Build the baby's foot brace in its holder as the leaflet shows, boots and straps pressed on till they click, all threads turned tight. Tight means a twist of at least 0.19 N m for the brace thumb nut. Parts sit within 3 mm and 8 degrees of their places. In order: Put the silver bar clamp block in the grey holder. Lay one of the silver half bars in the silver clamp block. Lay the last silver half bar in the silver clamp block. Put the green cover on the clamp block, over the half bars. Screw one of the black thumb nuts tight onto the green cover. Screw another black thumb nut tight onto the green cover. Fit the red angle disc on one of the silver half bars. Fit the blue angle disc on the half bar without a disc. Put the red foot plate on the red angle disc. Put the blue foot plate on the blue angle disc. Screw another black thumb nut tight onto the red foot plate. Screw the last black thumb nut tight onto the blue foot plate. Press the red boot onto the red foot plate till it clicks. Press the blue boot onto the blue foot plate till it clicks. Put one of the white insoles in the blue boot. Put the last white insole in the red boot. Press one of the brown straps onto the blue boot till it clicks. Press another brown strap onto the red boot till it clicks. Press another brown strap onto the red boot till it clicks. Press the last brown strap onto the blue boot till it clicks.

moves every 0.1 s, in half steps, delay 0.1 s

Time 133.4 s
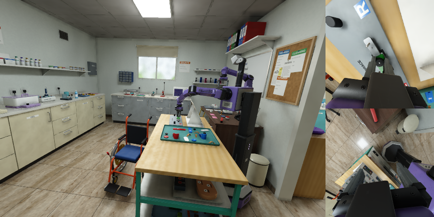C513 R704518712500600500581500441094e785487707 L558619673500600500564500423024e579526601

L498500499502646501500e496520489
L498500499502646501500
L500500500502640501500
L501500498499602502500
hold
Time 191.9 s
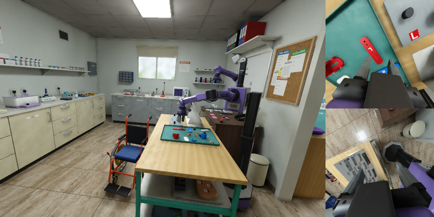C513 R677518701500600500595500468094e755486720 L555610592500600500573500569049e603528528

hold
hold
hold
hold
L507502482500498500505
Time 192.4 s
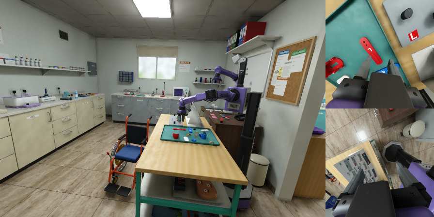C513 R677518701500600500595500468094e756486720 L555610592500600500573500568049e602528529

L514504459500494500500
L524510420500490500500
L534516390500486500500
L541520364500482500500
L546522355500480500500
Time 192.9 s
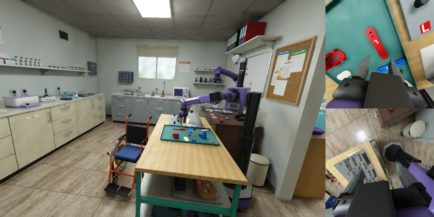C513 R677518701500600500595500468094e756486720 L559612580500600500569500572054e608531521

L548522349500480500500
L548522349500480500500
L550522347498480499500
L548520346498480499500
L548520349498482499500
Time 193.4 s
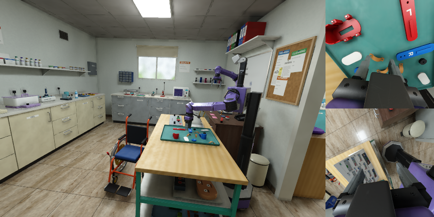C513 R677518701500600500595500468094e756486720 L568616551500600501559499581054e632542504

L545518356498482499500
L538516379497484500500
L527510410497488500500
L517506446
hold
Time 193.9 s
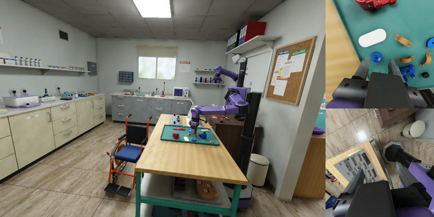C513 R677518701500600500595500468094e756486720 L575619527500600501550500587054e652546499

hold
hold
hold
L500520500
L498542499e493516505
L498556499
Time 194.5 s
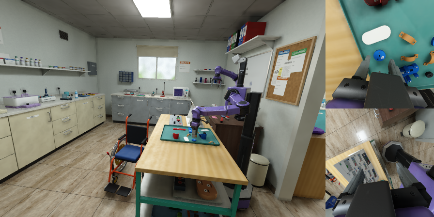C513 R677518701500600500595500468094e756486720 L576620525500600500549500587054e654546498

L498558499
L500540500
hold
L501508498
hold
